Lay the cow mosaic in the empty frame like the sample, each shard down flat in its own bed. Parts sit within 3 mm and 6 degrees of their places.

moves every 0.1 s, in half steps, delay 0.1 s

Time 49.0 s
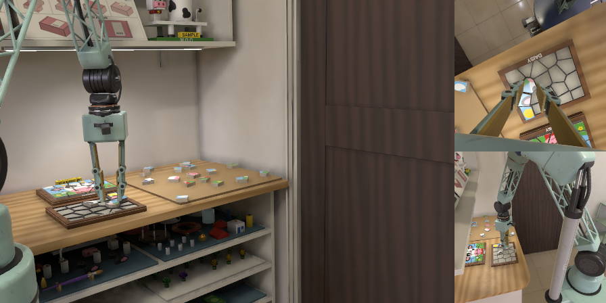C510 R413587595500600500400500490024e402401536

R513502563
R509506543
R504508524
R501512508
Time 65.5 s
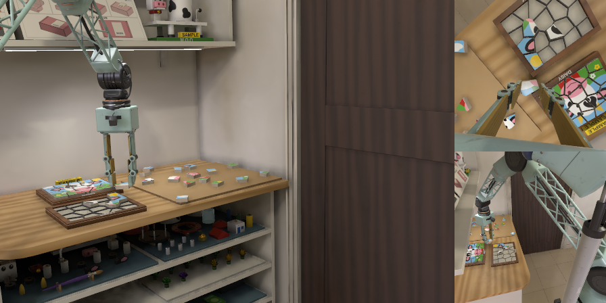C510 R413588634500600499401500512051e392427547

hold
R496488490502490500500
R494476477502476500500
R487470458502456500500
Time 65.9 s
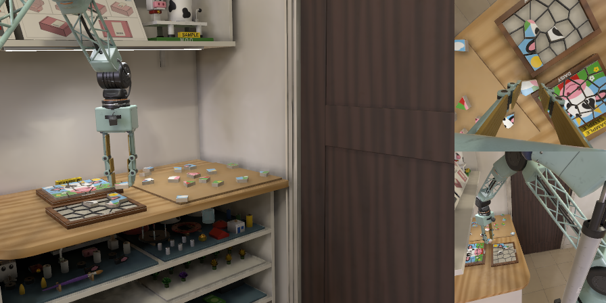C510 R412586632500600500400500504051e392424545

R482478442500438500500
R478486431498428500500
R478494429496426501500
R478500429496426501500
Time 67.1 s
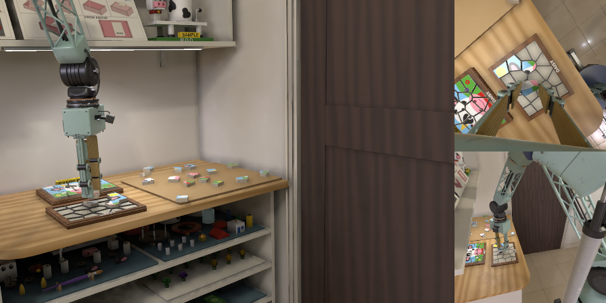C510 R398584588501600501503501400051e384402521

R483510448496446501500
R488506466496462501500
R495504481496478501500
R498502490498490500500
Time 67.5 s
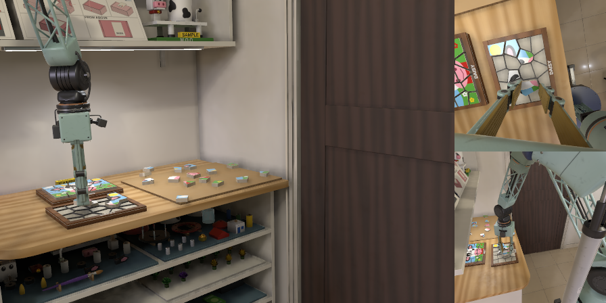C510 R395586580501600501532500405051e383400519

hold
hold
hold
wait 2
R500508500
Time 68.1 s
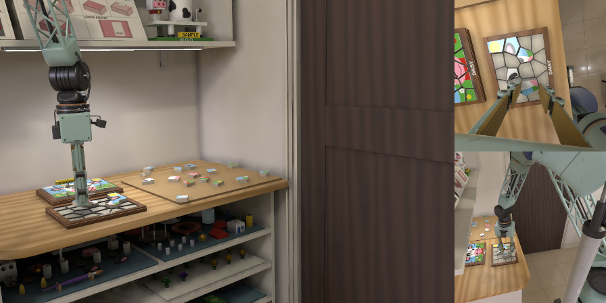C510 R395586579501600500533500406051e383400519

R500518500
R500524500
R500522500
R500516500500500502500
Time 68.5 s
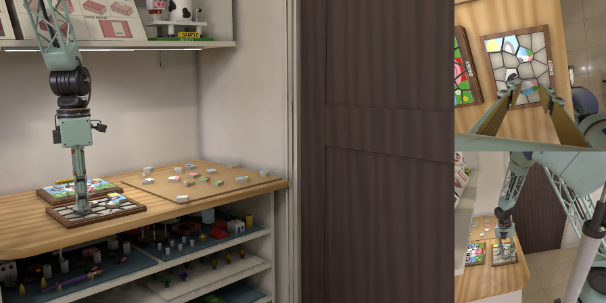C510 R395590579500600500533500406051e383403522

R500510500
R500506500
hold
hold
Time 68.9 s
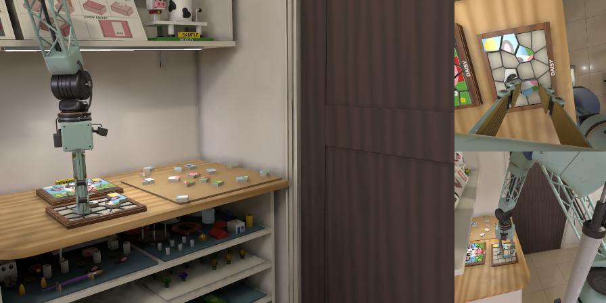C510 R395592579500600500533500406051e384404524

R500500500500500500510
R500500500500500500506
hold
hold
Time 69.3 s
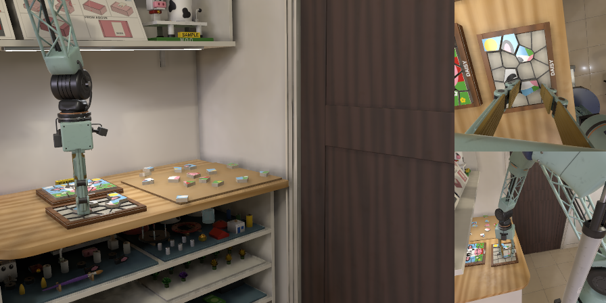C510 R395592579500600500533500406057e384404524

R500498500
R500486500
R500472502
R507474515
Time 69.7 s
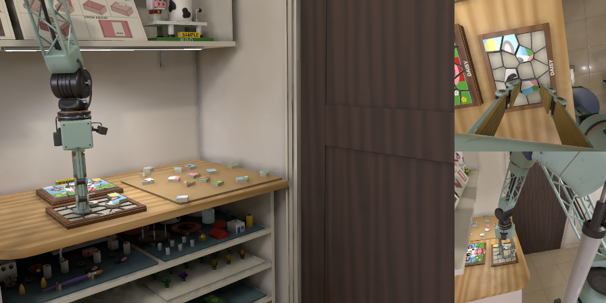C510 R395589579500600500533500406057e384402521

R518488535500496500500
R535498565498492500500
R552496591500490500500
R563496605500488500500
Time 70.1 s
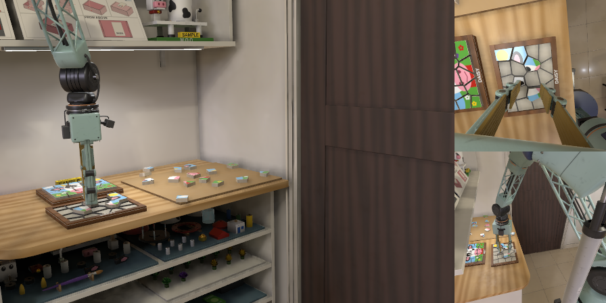C510 R402587592500600499538500407057e387406526

R567500608502488500503
R569502610502488498500
R571502608504488497500
R573502607504486497500
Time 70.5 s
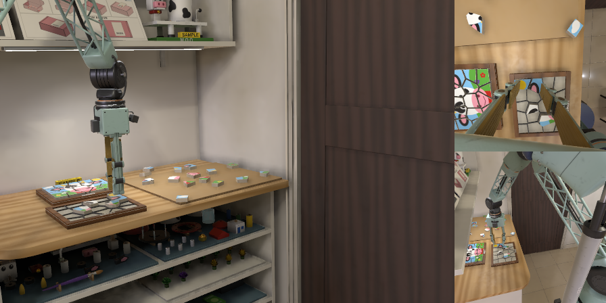C510 R418586618499600498547498412060e395418537

R575502607506486497500
R575504607506488497500
R575502605506488497500
R577504607506488497500
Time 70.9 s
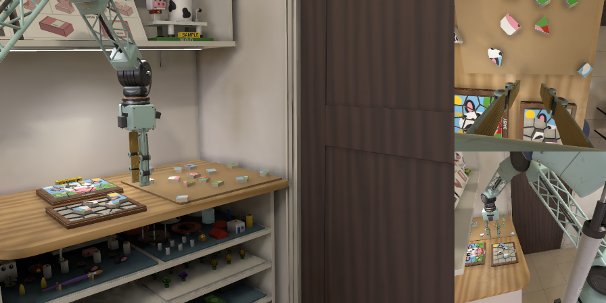C510 R432587637499600497555498416060e404432549

R577504607506488497500
R575504607506488499500
R571502608506488499500
R562504603506488497500
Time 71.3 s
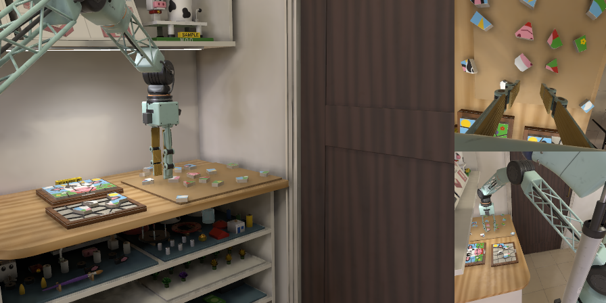C510 R448586660498600498562499422060e413453561

R551506597506490497503
R534504590506492497500
R520504582506492497500
R495504578506492497500
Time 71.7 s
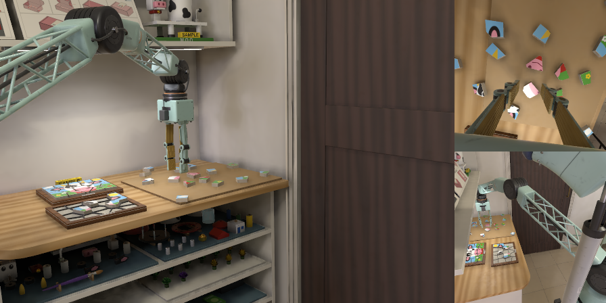C510 R456587678499600498567499426063e417479571

R476504573506492497500
R444506564504492497500
R416508557502490498500
R404508545502490498500
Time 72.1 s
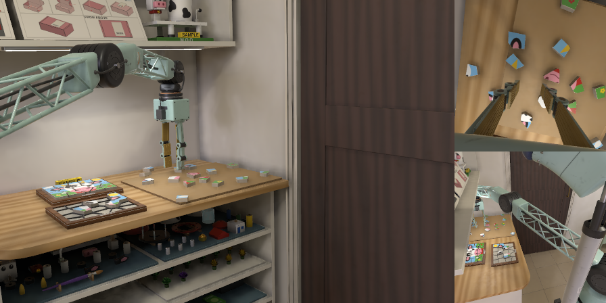C510 R445587692499600499572500431063e411499580

R416508531502492500500
R442502516502494500500
R463504510
R480500503502498502500
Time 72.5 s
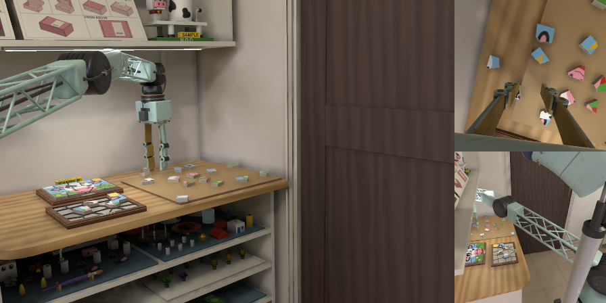C510 R432588696501600499575499434063e403499582

hold
hold
hold
hold
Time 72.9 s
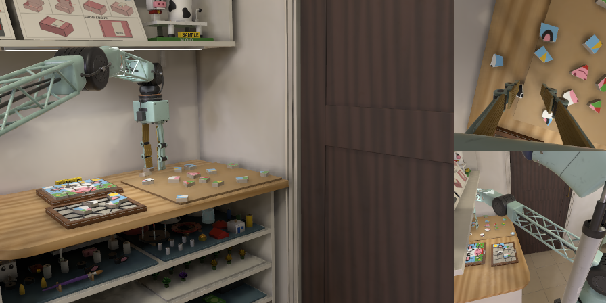C510 R431588696500600500576500435063e403497582

hold
B502500500
B510500500
B523500500
B538500500
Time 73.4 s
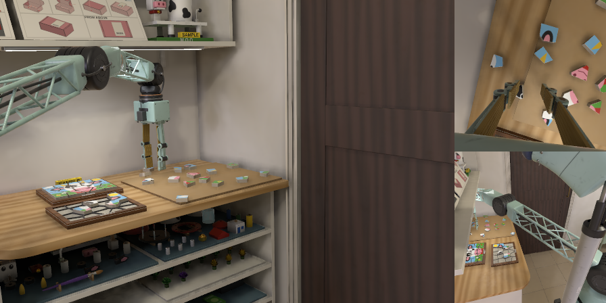C510 R433588698500600500576500435063e406496584

B548500500
B555499500
B556499500
B553500500
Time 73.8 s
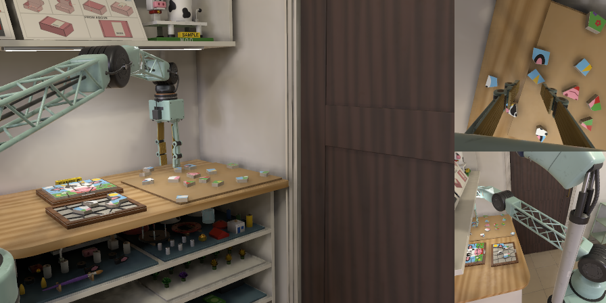C510 R449588710500600500576500435063e423496598

B546500500
B535500500
B522500500
hold
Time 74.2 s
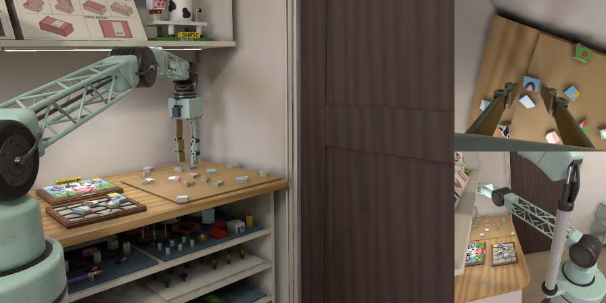C510 R464589722499600500576500435063e436498608

hold
hold
hold
hold
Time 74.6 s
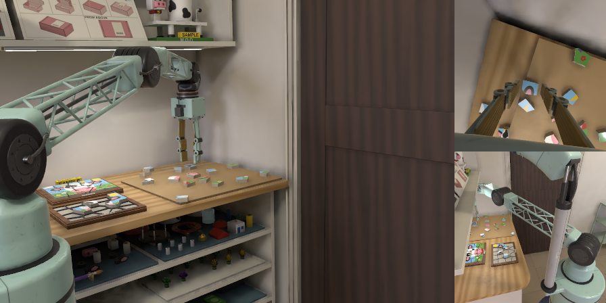C510 R464588722500600500576500435063e435497608

R502506502
R502514502500502500500
R502522502
R502520500
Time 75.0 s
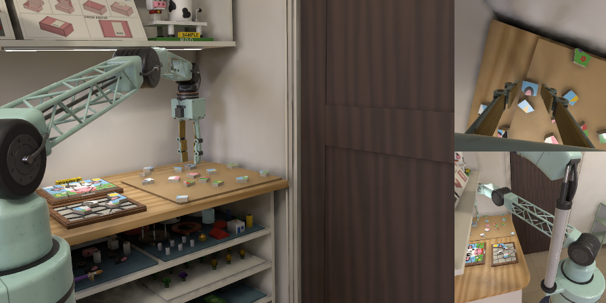C510 R464590723500600500575500434063e436499608

R500512500
R500504500
hold
R500500500500500500460
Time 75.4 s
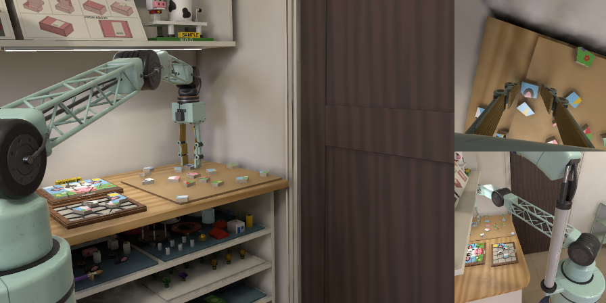C510 R465593723500600500575500434063e436499608

R500500500500500500460
R500500500500500500460
R500500500500500500460
R500500500500500500460
R500500500500500500490
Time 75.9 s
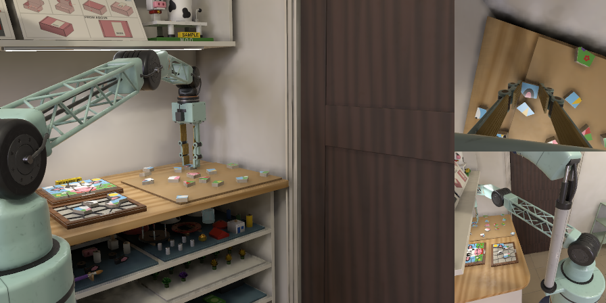C510 R464593723500600500575500434048e436499608

R500500500500500500490
R500500500500500500490
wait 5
R500486500
R500474500
R500472500
R500484500
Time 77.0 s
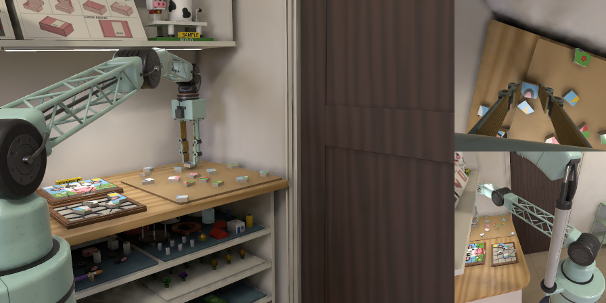C510 R464589723500600500575500434048e436498608

R500494500
hold
hold
hold
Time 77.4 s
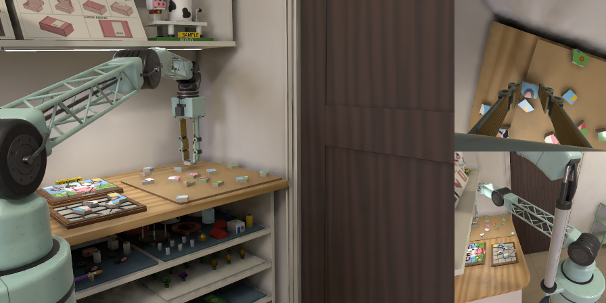C510 R465588723500600500575500434048e436499608

hold
B499500500
B492500500
B479500500
B464500500
B452500500
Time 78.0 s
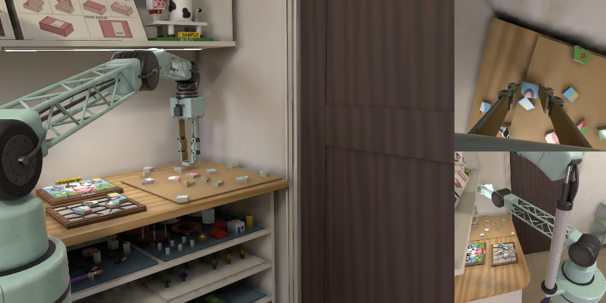C510 R458588717499600499575500434048e430500603

B446501500
B446501500
B450500500
B458500500
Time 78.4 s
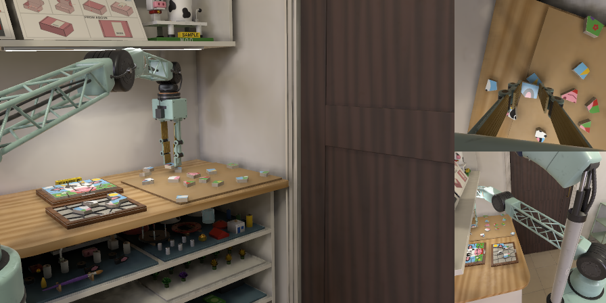C510 R443588705500600500575500434048e412499589

B470500500
B485500500
hold
hold
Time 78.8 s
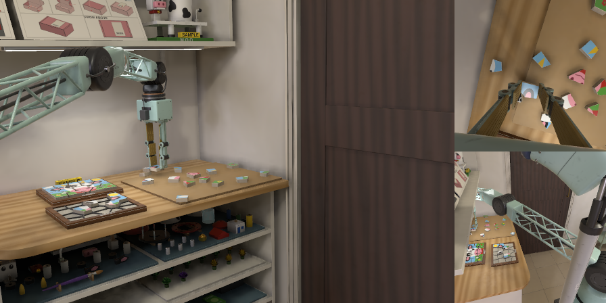C510 R434588698501600501575500434048e405497584

hold
hold
hold
R512496498500506500500
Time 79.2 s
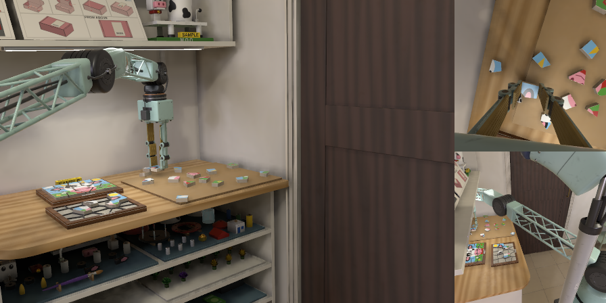C510 R435588699500600500575500434048e406499584

R527490493500514500500
R551484487500526500500
R570480482500538502500
R583486476500546502500
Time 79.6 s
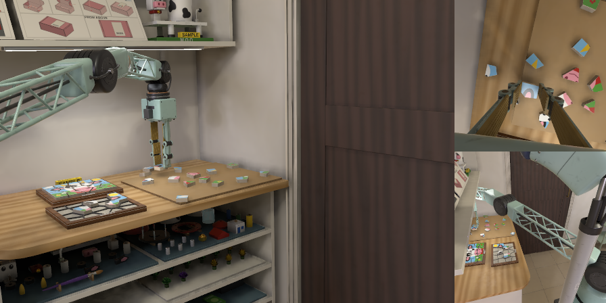C510 R444585696500600500562500421048e411499583

R590494466500550500500
R592498454500554500500
R588496444500556498500
R561496439500550498500
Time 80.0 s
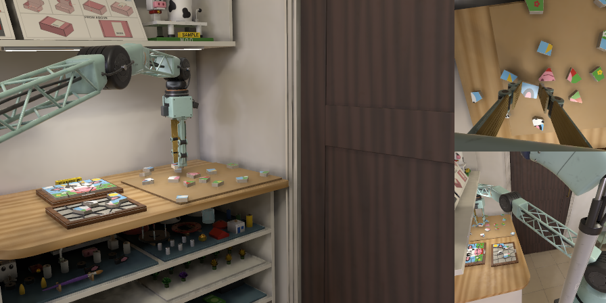C510 R463584687499600500526500403048e422490577

R529496434500542498500
R498496429500540498500
R475494425498542498500
R450494423498548498500
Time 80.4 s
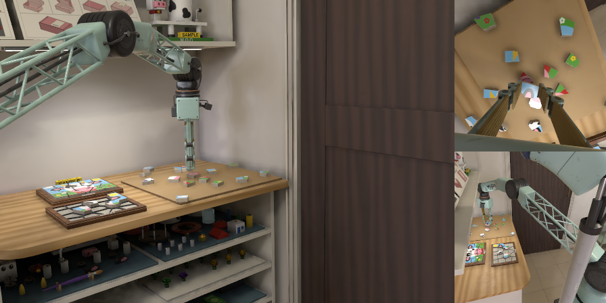C510 R466584674499600502498502400048e423465566

R429496419496554501500
R414498415496560501500
R406498413494566503500
R400498414494568503500
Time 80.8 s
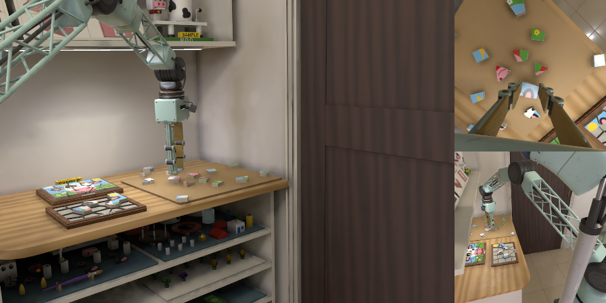C510 R451584657501600503457503410048e412441556

R400498414495568505500
R400498416495568505500
R402498413495568505500
R402498413495568505500
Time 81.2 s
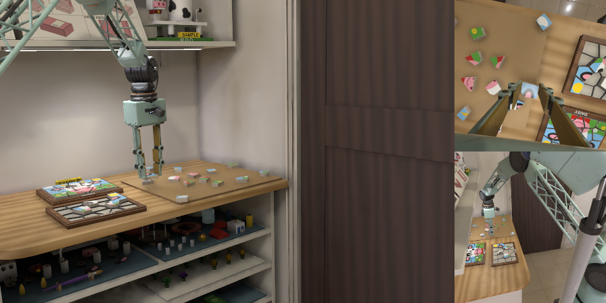C510 R430583639501600503418503442048e401425546

R404498411495568505500
R406498411495568505500
R409498408495568505500
R411498406495568505500
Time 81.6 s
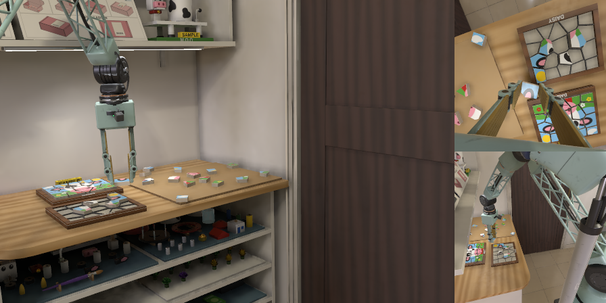C510 R410583620501600503401502490048e389412536

R412500403495570505500
R416502401494568503500
R422506400494566503500
R429510407495562505500
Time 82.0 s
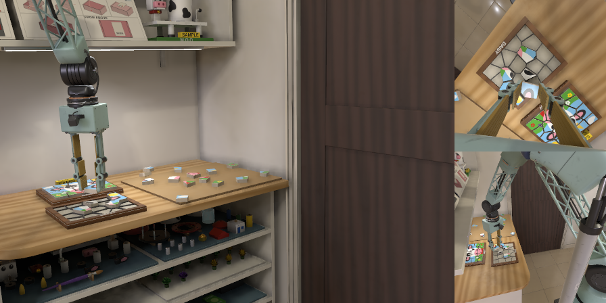C510 R392583598502600502408501540048e379403526

R441514419495554505500
R457514436494540503500
R473510460496526503500
R486506480496514503500
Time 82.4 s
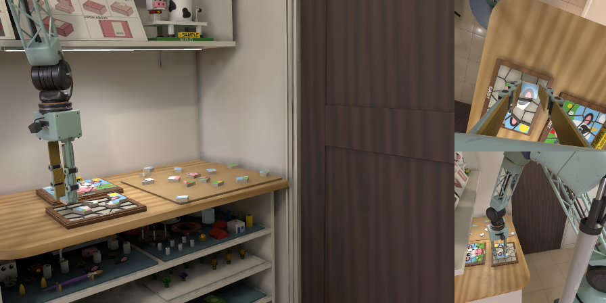C510 R380585582501600502428500570048e374399521

hold
hold
R500500502
hold
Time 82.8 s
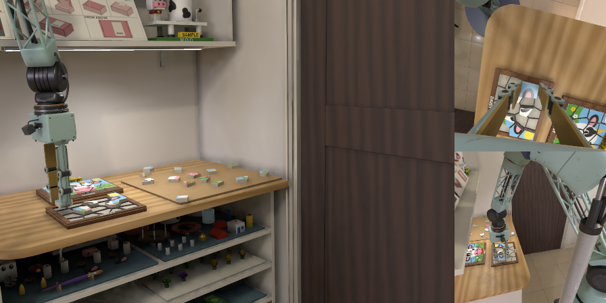C510 R379586581500600500431500572048e375399521

R500504500
R500512500
R500520500
R500522502
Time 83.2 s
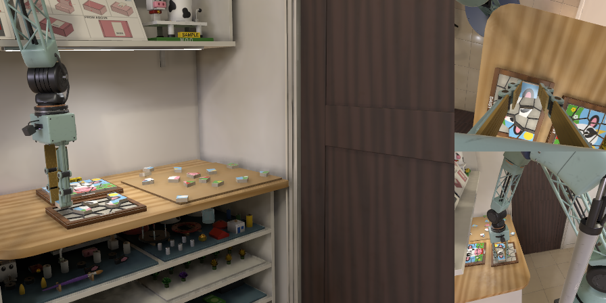C510 R379588581500600500431500572048e375401523

R500518502
R500514500
R500508498
R500504500
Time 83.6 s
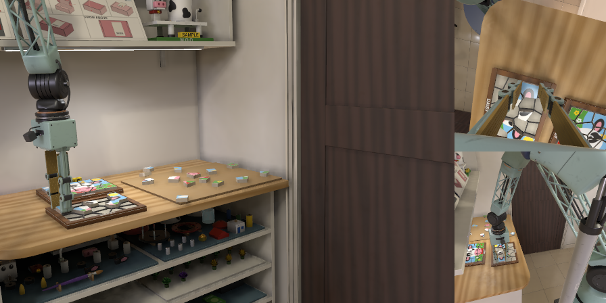C510 R379591581500600500431500572048e375403526

R500502500
hold
hold
R500502500500500500510
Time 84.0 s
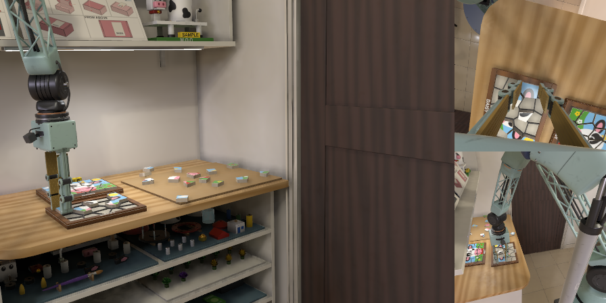C510 R379592581500600500431500572048e375403526

R500502500500500500506
hold
R500500500
R500490500
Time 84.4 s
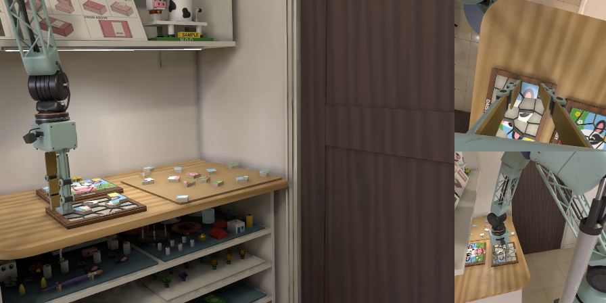C510 R379592581500600500431500572054e375403526

R500476500
R507470507500502500500
R521478517500504500500
R545484537500506500500
